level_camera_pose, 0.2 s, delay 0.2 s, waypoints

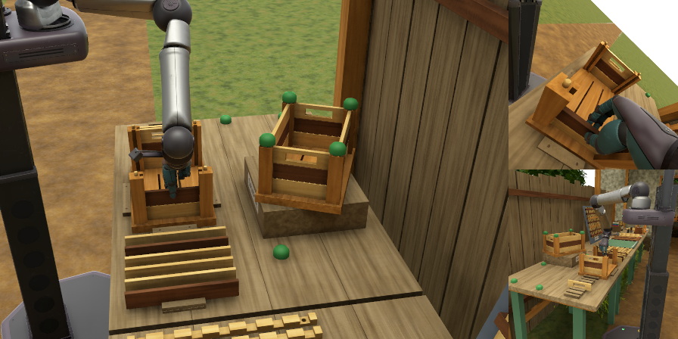R -213 869 1355, 0 100 0, -21 0 98, 5, tips 15 36 124, 24 57 125, 6 56 125, -10 43 56, -22 42 51. Base. Camera 977, 0 51 86, 100 -1 0
R447717589500600500479500598005t500500500i500500500m500500500r500500500l500500500 B500500500

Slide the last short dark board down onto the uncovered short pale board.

R447718589499600500480500598009t500497500i500503500m500503500r500499500l501499501
